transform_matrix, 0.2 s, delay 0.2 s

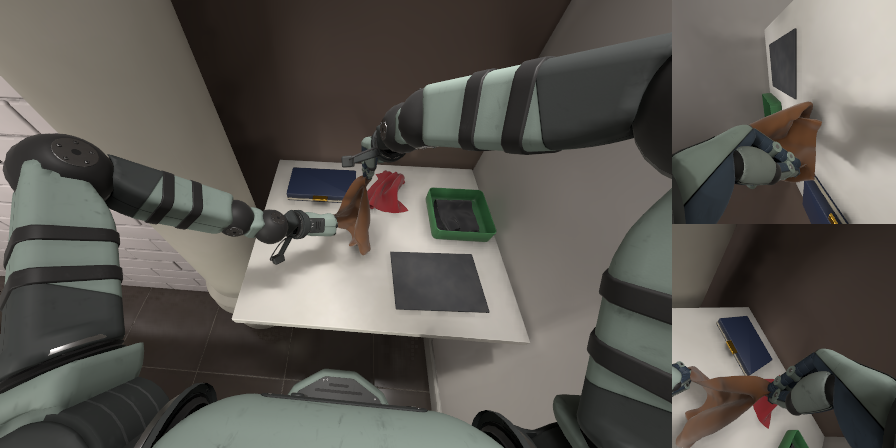R 557 -32 269, 0 0 -100, 97 24 0, 0, tips 12 34 105, 20 40 105, 5 41 105, -8 36 47. L 523 64 106, 69 -2 -73, 2 100 -1, 0, tips 13 -36 105, 20 -40 105, 5 -39 106, -8 -36 47. Base. Head 5 54. Camera 128 7 670, 58 5 -81, 8 -100 0
right matrix: -0.242 0.970 -0.002 0.557 0.970 0.242 -0.002 -0.032 -0.001 -0.003 -1.000 0.269; gripper: 0.000; thumb: 0.012 0.034 0.105; index: 0.020 0.040 0.105; middle: 0.005 0.041 0.105; ring: -0.008 0.036 0.047
left matrix: -0.727 0.018 0.686 0.523 0.009 1.000 -0.017 0.064 -0.687 -0.006 -0.727 0.106; gripper: 0.000; thumb: 0.013 -0.036 0.105; index: 0.020 -0.040 0.105; middle: 0.005 -0.039 0.106; ring: -0.008 -0.036 0.047
base: 0.000 0.000 0.000
head: 0.080 0.949

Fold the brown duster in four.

right matrix: -0.240 0.971 -0.002 0.558 0.971 0.240 -0.002 -0.032 -0.001 -0.003 -1.000 0.269; thumb: 0.017 0.066 0.087; index: 0.015 0.024 0.097; middle: 0.004 0.026 0.096
left matrix: -0.797 0.027 0.603 0.529 0.020 1.000 -0.017 0.085 -0.604 -0.002 -0.797 0.130; thumb: 0.017 -0.070 0.086; index: 0.015 -0.026 0.097; middle: 0.002 -0.023 0.094; ring: -0.008 -0.035 0.047
